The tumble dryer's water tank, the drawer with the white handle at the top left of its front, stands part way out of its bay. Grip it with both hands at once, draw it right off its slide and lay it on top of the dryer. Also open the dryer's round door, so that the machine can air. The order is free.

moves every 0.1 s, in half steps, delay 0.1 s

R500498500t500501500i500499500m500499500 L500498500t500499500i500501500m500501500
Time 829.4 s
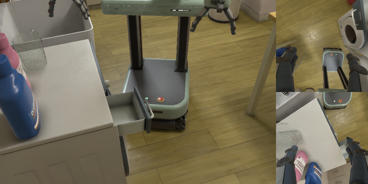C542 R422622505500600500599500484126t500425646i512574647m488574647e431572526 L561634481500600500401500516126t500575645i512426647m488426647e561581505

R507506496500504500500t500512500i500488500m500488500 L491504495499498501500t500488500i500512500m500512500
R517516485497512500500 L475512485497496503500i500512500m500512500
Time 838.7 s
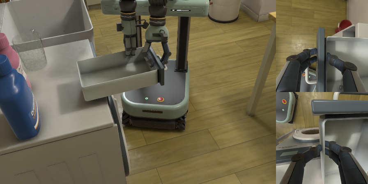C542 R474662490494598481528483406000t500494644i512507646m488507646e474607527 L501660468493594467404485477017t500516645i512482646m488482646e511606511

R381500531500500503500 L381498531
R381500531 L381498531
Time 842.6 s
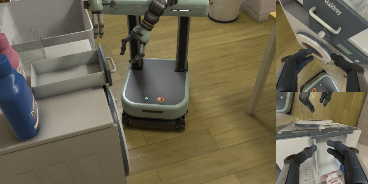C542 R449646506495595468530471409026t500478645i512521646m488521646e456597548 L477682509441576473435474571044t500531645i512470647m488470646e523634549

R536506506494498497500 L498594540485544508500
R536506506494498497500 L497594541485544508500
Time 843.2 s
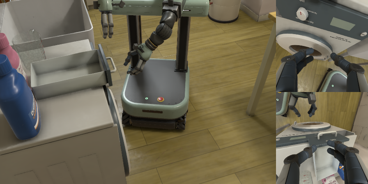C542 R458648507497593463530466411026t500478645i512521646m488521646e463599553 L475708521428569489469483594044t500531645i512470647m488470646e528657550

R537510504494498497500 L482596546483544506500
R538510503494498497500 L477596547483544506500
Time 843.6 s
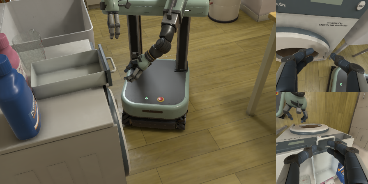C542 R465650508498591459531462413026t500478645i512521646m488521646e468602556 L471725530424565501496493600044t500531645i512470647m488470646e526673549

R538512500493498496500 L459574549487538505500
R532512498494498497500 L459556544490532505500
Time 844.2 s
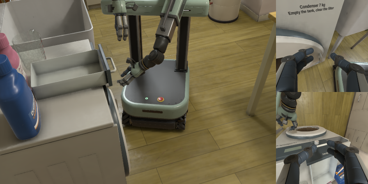C542 R471653507500590456531458415026t500478645i512521646m488521646e472605558 L464737538424564512516500599044t500531645i512470647m488470646e520684549

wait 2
R500504500 L500504500
R500514500e499516501 L500514500e499516499
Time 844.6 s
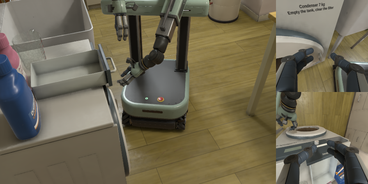C542 R471653507500590456531458415026t500478645i512521646m488521646e472605559 L464737538424564512516500599044t500531645i512470647m488470646e520684549

R500528500e499530501 L500528500e501528499
R500542500e499544501 L500542500e500544500
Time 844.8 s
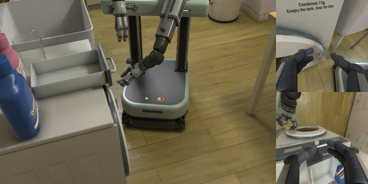C542 R471655507500590456531458415026t500478645i512521646m488521646e472607559 L464740538424564513516500599044t500531645i512470647m488470646e520687549

R500552500e499552501 L500550500e499552499
R500564500e499562501 L500562500e500562497
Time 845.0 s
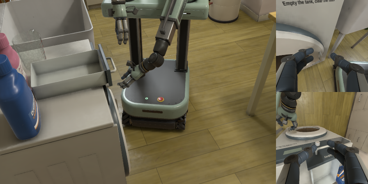C542 R471660507500590456531458415026t500478645i512521646m488521646e472612559 L464744538424564513516500599044t500531645i512470647m488470646e520691549

R500566500e499564501 L500566500e500566497
R501560499e499560501 L500560500e500562497
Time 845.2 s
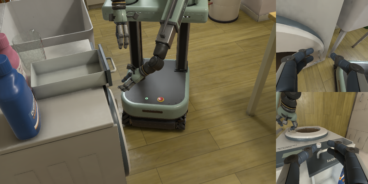C542 R471666508500590456531458415026t500478645i512521646m488521646e472618559 L464750538424564513516500599044t500531645i512470647m488470646e520697549

R501556499e499558501 L500556500e499558499
R500552500e499554501 L500554500e500554500
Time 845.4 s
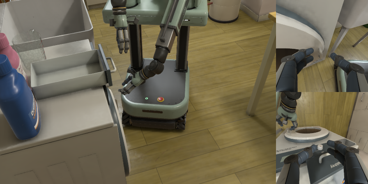C542 R471671507500590456531458415026t500478645i512521646m488521646e472623559 L464755538424564513516500599044t500531645i512470647m488470646e520702549

R500550500e499552501 L500550500e499552499
R500552500e499554501 L500552500e500554500
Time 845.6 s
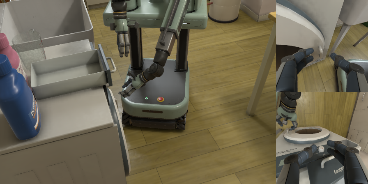C542 R471676507500590456531458415026t500478645i512521646m488521646e472628559 L464760538424564513516500599044t500531645i512470647m488470646e520707549

R500552500e499554501 L500552500e500554500
R500554500e499556501 L500556500e500556497
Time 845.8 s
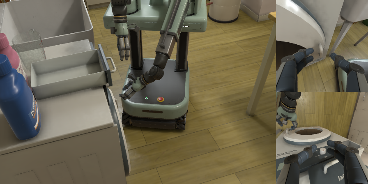C542 R471681507500590456531458415026t500478645i512521646m488521646e472633559 L464765538424564512516500599044t500531645i512470647m488470646e520712549

R500554500e499556501 L500554500e500556500
R500554500e499556501 L500554500e500556500
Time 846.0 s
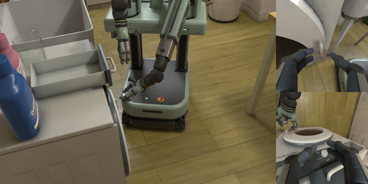C542 R471686507500590456531458415026t500478645i512521646m488521646e472638559 L464770538424564513516500599044t500531645i512470647m488470646e520717549

R500554500e499556501 L500554500e500554500
R500552500e499554501 L500552500e500554500
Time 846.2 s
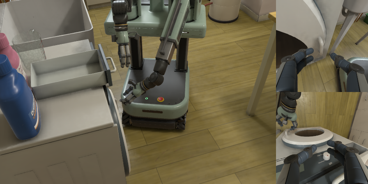C542 R471691507500590456531458415026t500478645i512521646m488521646e472643559 L464775538424564512516500599044t500531645i512470647m488470646e520722549

R500552500e499554501 L500550500e500552500
R500546500e499550501 L500546500e500548500
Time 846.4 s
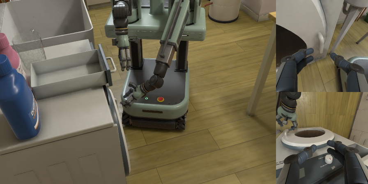C542 R471695507500590456531458415026t500478645i512521646m488521646e471647559 L464780538424564512516500599044t500531645i512470647m488470646e520726549

R500536500e500540500 L500536500e500538500
R501522499 L500524500
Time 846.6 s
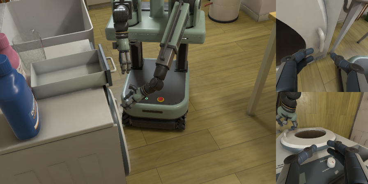C542 R471699507500590456531458415026t500478645i512521646m488521646e471651559 L464783538424564513516500599044t500531645i512470647m488470646e520730549

hold
hold
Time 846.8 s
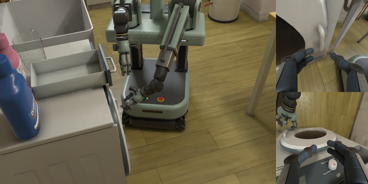C542 R471700507500590455531458415026t500478645i512521646m488521646e472653558 L464785538424564513516500599044t500531645i512470647m488470646e520732549

R500502500
hold
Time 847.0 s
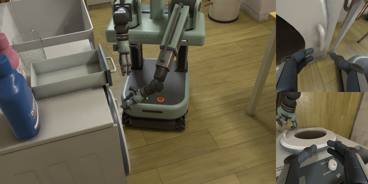C542 R471700507500590456531458415026t500478645i512521646m488521646e472653558 L464785538424564512516500599044t500531645i512470647m488470646e520732549

hold
hold
L483500503t500495500i500506500m500505500
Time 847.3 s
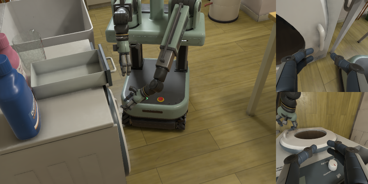C542 R471701507500590456531458415026t500478645i512521646m488521646e472653558 L464785538424564512516500599044t500531645i512470647m488470646e520732549

L465500505
L453500506500502500500t500495500i500506500
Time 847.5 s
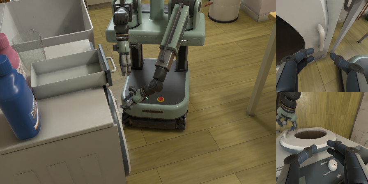C542 R471701507500590456531458415026t500478645i512521646m488521646e472653558 L461785539424564513516500599038t500528645i512474647m488473646e518732549

L455500507t500495500i500506500m500505500
L461500507t500495500i500506500m500504500
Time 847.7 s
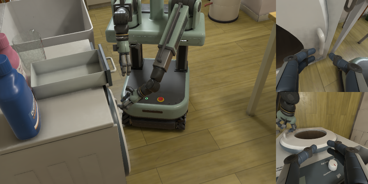C542 R471701507500590456531458415026t500478645i512521646m488521646e472653558 L457785539424564513517500599033t500525645i512477647m488475646e514732549

L466498507t500495500i500506500m500504500
L472498504t500495500i500506499m500504500
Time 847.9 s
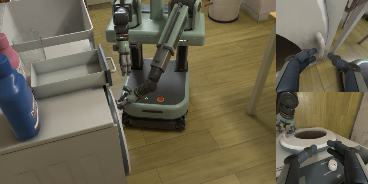C542 R471701507500590456531458415026t500478645i512521646m488521646e472653558 L454785540424564513517500599026t500522645i512480647m488477646e511732550

L476498502t500495500i500506499m500504500
L482500502t500495500i500506500m500504500
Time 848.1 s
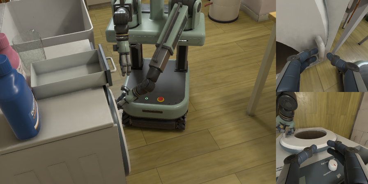C542 R471701507500590456531458415026t500478645i512521646m488521646e472653558 L452785540424564513517500599020t500519645i512484646m488480646e509732550

L487500502t500495500m500504500
L493500502t500495500i500504500m500504500
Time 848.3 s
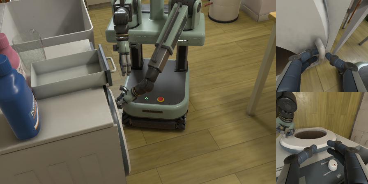C542 R471701507500590456531458415026t500478645i512521646m488521646e472653558 L451785540424564513517500599014t500516645i512488646m488482646e508732550

Lt500495500i500503501m500504500
Lt500495500i500503501m500504500
